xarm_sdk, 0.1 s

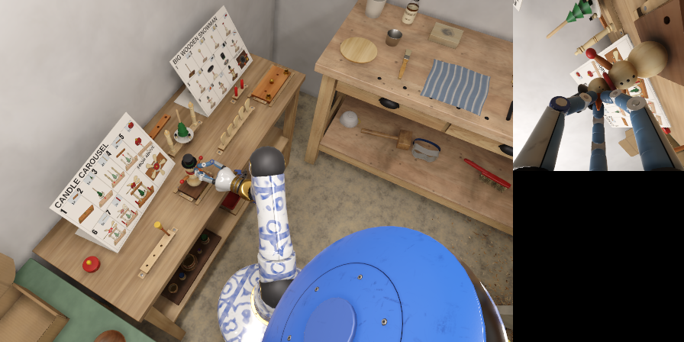R 519 -266 146, 99 3 -10, -7 89 -45, 7, tips 0 -11 146, 10 6 146, -10 6 146. Base. Camera 5 232 1281, 25 -45 -86, -87 -48 0
arm.set_servo_cartesian([518.8, -266.5, 145.9, -102.5, 62.6, -99.7])
arm.set_gripper_position(42)
arm.move_thumb(0.0, -10.8, 146.4)
arm.move_index(10.1, 6.3, 145.9)
arm.move_middle(-10.2, 5.8, 146.2)
base.move(0.0, 0.0, 0.0)

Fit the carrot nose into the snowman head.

arm.set_servo_cartesian([519.2, -266.5, 145.7, -102.5, 62.6, -99.7])
arm.set_gripper_position(53)
arm.move_thumb(0.0, -11.3, 146.0)
arm.move_index(11.1, 7.4, 145.9)
arm.move_middle(-10.9, 6.8, 145.9)
